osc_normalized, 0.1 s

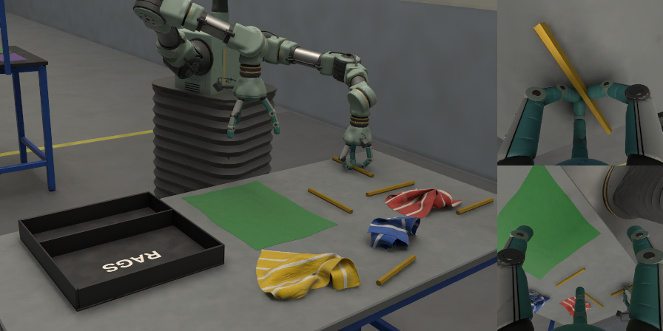R 414 -348 190, 0 0 -100, 0 100 0, 142, tips 0 -82 147, 71 41 147, -71 41 147. L 576 39 0, 0 0 -100, -35 -94 0, 8, tips 0 20 133, 7 -4 133, -7 -5 133. Base. Camera 1342 -1650 655, -54 77 -34, 81 59 4

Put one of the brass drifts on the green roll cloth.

[0.000, 0.000, 0.000, 0.000, 0.000, 0.000, -1.00, 0.000, 0.000, 0.000, 0.000, 0.000, 0.000, 0.000, 0.000, 0.000, 0.005, 0.001, 0.012, 0.000, 0.000, 0.000, 1.00, 0.000, 0.000, 0.000, 0.000, 0.000, 0.000, 0.000, 0.000, 0.000, 0.000, 0.000, 0.000]
